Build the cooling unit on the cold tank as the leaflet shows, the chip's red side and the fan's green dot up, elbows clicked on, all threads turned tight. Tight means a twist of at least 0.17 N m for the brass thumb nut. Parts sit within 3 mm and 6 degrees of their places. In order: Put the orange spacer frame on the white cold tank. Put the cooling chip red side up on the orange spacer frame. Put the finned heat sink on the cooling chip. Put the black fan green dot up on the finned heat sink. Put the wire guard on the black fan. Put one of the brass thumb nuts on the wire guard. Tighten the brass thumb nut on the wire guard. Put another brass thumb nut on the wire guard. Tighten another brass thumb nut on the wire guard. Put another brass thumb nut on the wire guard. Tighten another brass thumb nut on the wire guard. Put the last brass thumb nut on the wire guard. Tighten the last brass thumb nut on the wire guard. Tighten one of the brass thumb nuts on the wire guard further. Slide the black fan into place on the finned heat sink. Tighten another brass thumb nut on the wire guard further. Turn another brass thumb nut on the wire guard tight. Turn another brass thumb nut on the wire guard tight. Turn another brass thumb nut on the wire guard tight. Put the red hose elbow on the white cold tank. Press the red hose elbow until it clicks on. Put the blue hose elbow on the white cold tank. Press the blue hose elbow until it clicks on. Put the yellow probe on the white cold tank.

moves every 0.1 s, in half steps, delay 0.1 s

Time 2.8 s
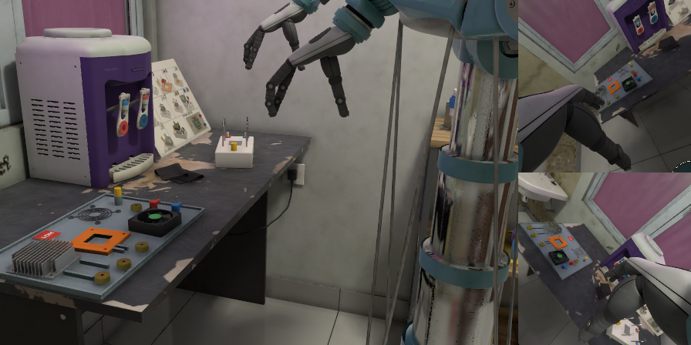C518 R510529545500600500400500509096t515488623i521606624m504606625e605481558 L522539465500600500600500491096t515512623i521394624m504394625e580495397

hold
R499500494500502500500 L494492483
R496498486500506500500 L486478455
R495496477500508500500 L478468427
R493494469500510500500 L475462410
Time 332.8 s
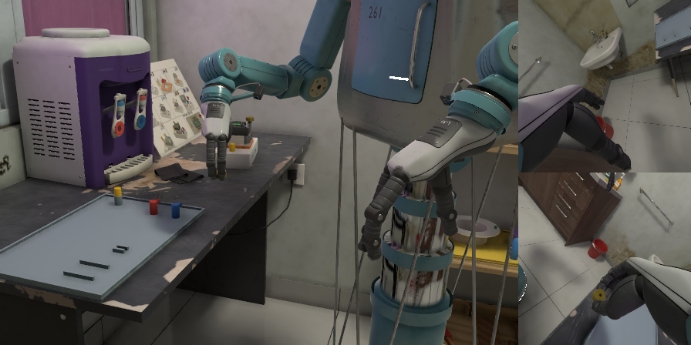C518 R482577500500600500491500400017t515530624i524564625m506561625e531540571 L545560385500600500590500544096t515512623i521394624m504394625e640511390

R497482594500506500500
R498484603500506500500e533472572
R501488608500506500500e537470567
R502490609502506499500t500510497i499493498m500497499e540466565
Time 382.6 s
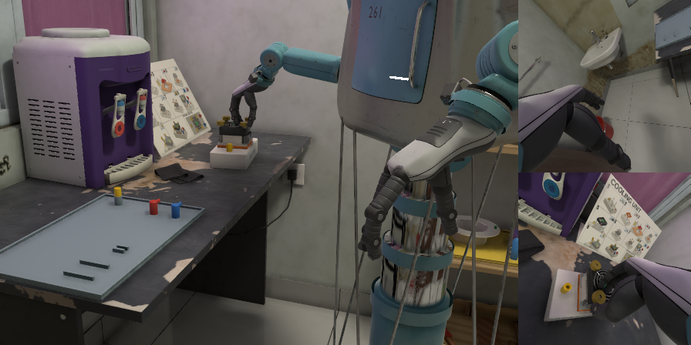C518 R490579624500600500429500570029t515525624i524569625m506569625e575535580 L546560385500600500590500544096t515512623i521394624m504394625e640511390

R500500500501502502500t501511497i499497499m500497498
R500500500501504502500t502518495i499496498m500496497
R498500501500506500500t502519494i499493498m500493497
R498500501500510500500t502520494i499492498m500492498
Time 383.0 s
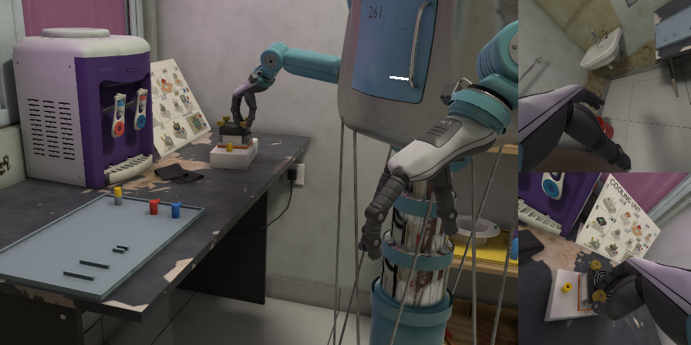C518 R491580624500600500430500571019t515530624i523564625m506564624e575535579 L546560385500600500590500544096t515512623i521394624m504394625e640511390

R497500502500516500500i499491498
R498500501500524500500
R498500501500532500500t502520493
R498502501500532500500m499492497
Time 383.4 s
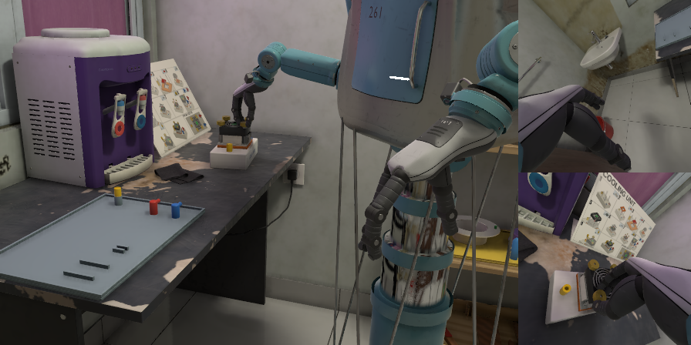C518 R491580624500600500439500579017t515531624i523563625m507563624e572537576 L546560385500600500590500544096t515512623i521394624m504394625e640511390

R499502503500528500500t504520493
R499502503500524500500
R499502503502518499500
R499502503502512499500t507520494
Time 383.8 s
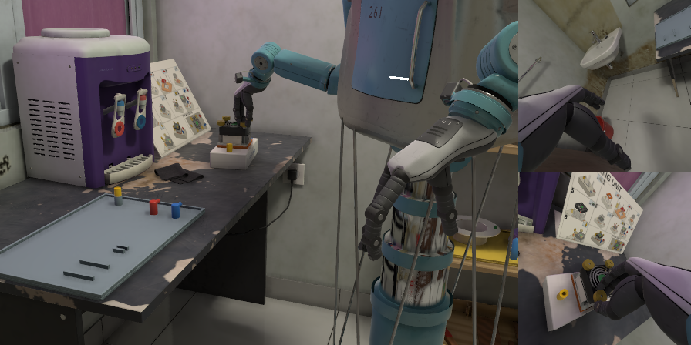C518 R490580624499600500456500590016t512531623i523562625m506563624e567541571 L546560385500600500590500544096t515512623i521394624m504394625e640511390

hold
Rt509520493i499494498
R502502503500500500500
hold
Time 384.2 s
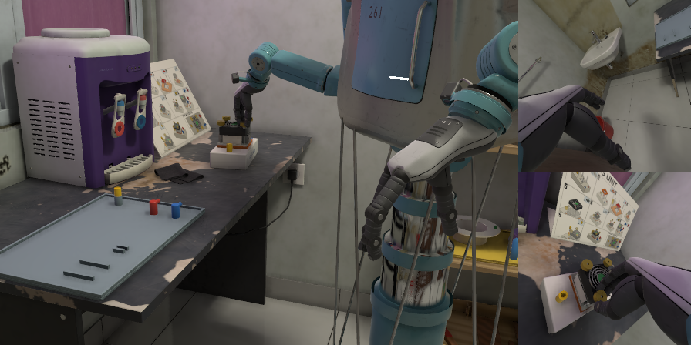C518 R490580624500600500460500592016t512531624i523562625m506563624e566541569 L546560385500600500590500544096t515512623i521394624m504394625e640511390

hold
R500502504500510500500
R500504504500516500500
R501504506500514500500
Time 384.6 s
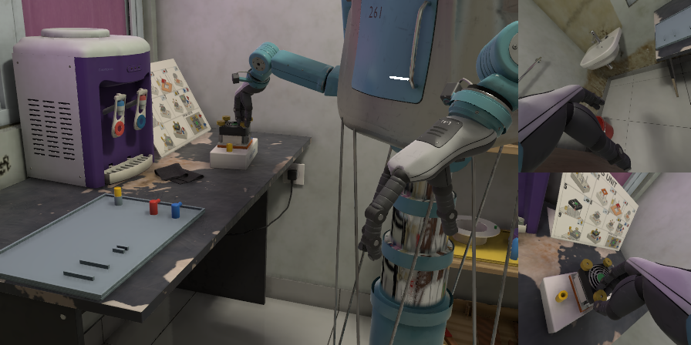C518 R490580624499600500462500592016t513531624i524562625m506563624e565542569 L546560385500600500590500544096t515512623i521394624m504394625e640511390

Rt509521493
hold
hold
R498500501500500500500
hold
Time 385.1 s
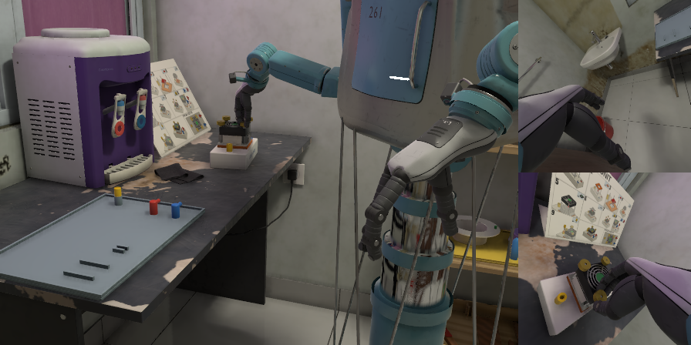C518 R490580624499600500467500594017t513530624i524562624m506562624e564542568 L546560385500600500590500544096t515512623i521394624m504394625e640511390

hold
R501502502
R500500500500500500500
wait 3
R500500500500500500500t509521493i498493498m500491496
hold
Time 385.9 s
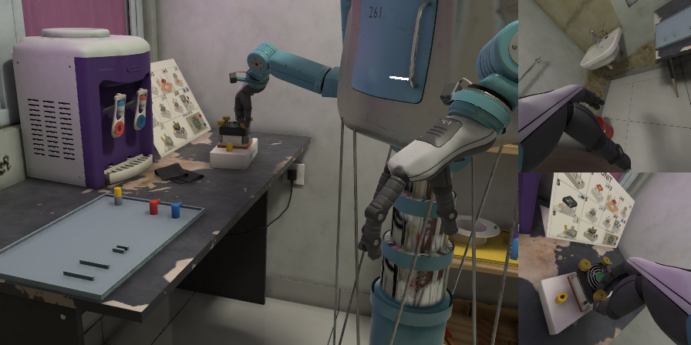C518 R490580624499600500466500594017t514531624i524562625m506563625e564542568 L546560385500600500590500544096t515512623i521394624m504394625e640511390

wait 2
Rt508516495i499494498m499492497
Rt503506498i500498499m500497499
Rt500499500i500501500m500501500
Rt500499500
Rt500498500i500502500m500502500
Rt501498500i500503500m500502500
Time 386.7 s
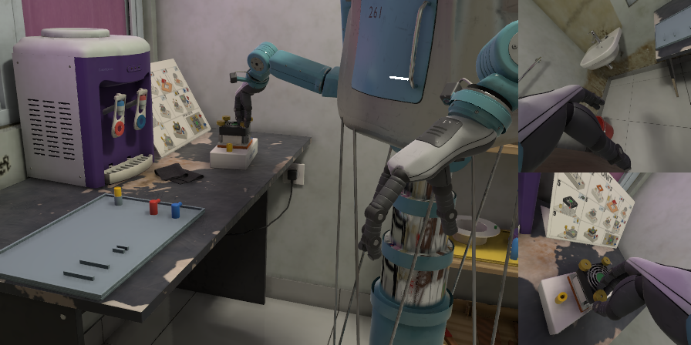C518 R490580624499600500466500594020t514529624i524564625m506565625e564542568 L546560385500600500590500544096t515512623i521394624m504394625e640511390

Rm500502500
hold
Rt500499500
Rt500499500m500501500
Ri500501500
Rt501499500
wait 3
R500500500500502500500
R501500502
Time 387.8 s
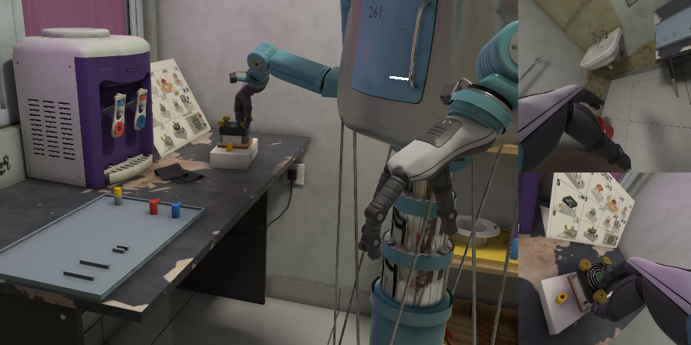C518 R490580624499600500466500594026t515526624i524568625m506568625e564542568 L546560385500600500590500544096t515512623i521394624m504394625e640511390

R501500502501502497500
hold
R499500498500500500500
hold
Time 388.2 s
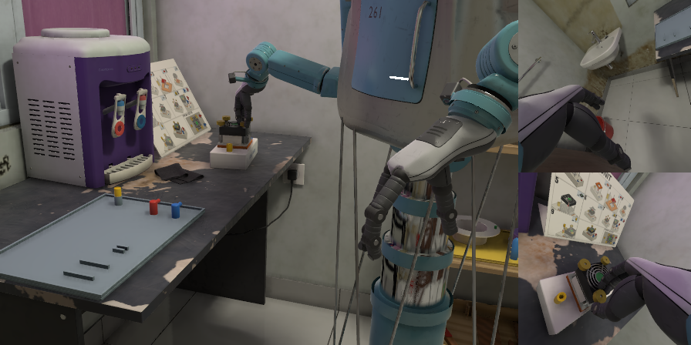C518 R491580624500600500467500594026t515526624i524568625m506568625e563542568 L545560385500600500590500544096t515512623i521394624m504394625e640511390

R501496502t500498500i500502500m500502500
R500486504
R494478506500494500500
R485474507500480500500
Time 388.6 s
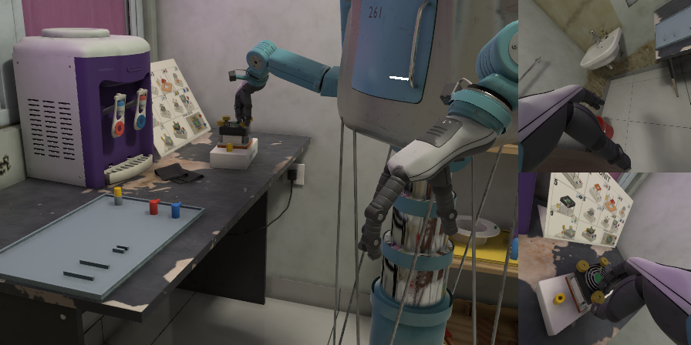C518 R490578624500600500467500594030t515525624i524569625m506569625e564542568 L546560385500600500590500544096t515512623i521394624m504394625e640511390

R476476508500468500500
R469484507500464500500
R465492508500462500500
R462496507498462501500
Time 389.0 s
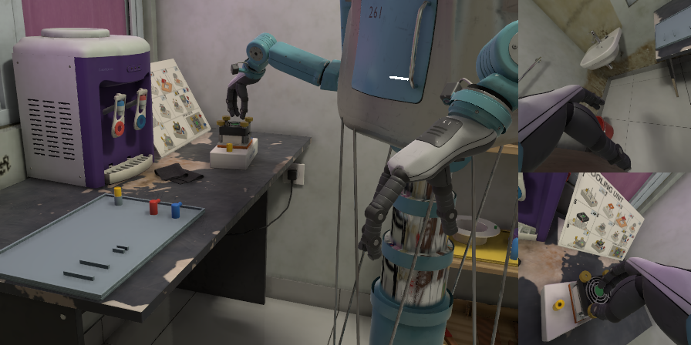C518 R485574626500600500446500584030t515524624i524570625m506570625e564540575 L546560386500600500590500544096t515512623i521394624m504394625e640511390

R465500508498462501500
R465502508500462500500
R465504508501464502500
R468510506499466503500
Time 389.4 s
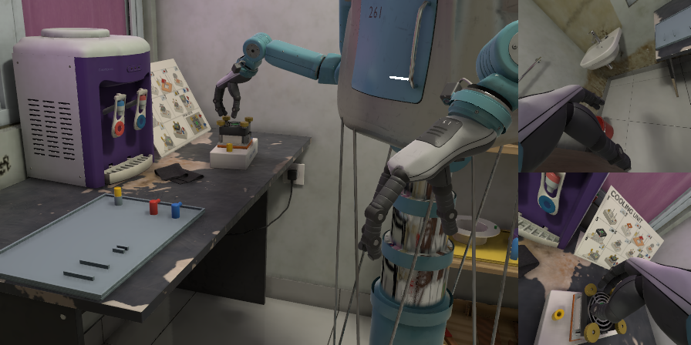C518 R477574627500600500424500566030t515524624i524570625m506570625e563536584 L546560386500600500590500544096t515512623i521394624m504394625e640511390

R478512506498472501500
R490506504500486500500
hold
hold
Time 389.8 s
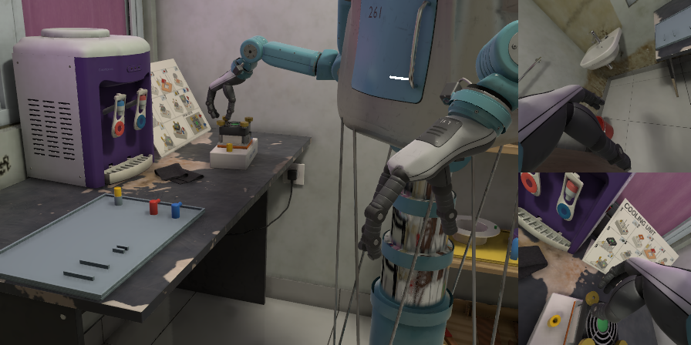C518 R473575628500600500415500553030t515524624i524570625m506570625e561533590 L546560386500600500590500544096t515512623i521394624m504394625e640511390

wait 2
R499500498
R497500495
R497500495
R497500495
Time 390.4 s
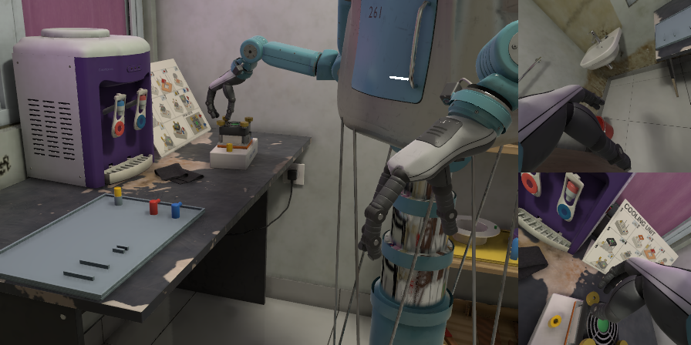C518 R473575628500600500415500553030t515524624i524570625m506570625e561533590 L546560385500600500590500544096t515512623i521394624m504394625e640511390

hold
hold
hold
R500512500
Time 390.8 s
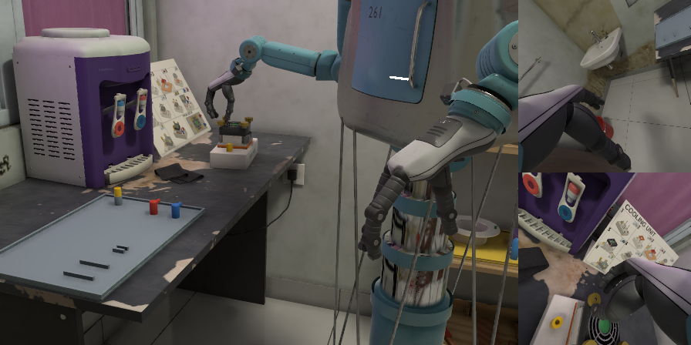C518 R473575627500600500415500553030t515524624i524570625m506570625e561533589 L546560385500600500590500544096t515512623i521394624m504394625e640511390

R502520499
R502520499
R500516500
hold
